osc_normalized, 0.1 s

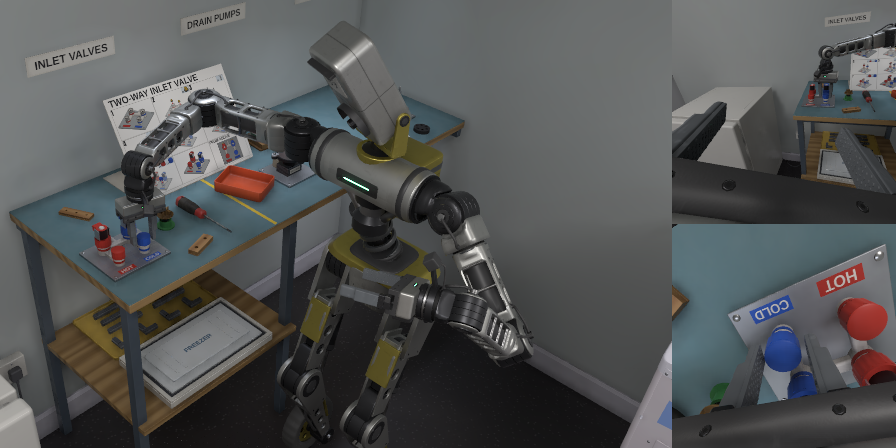R 385 -440 51, 0 0 -100, 98 -18 0, 41. L 389 229 304, 28 -96 -7, -91 -25 -34, 110. Base. Camera 1265 823 1154, -66 -50 -57, -65 76 8

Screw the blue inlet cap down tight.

[0.000, 0.000, 0.000, 0.000, -0.001, 0.340, 0.25, 0.000, 0.000, 0.000, 0.000, 0.000, 0.000, -1.00, 0.000, 0.000, 0.000]
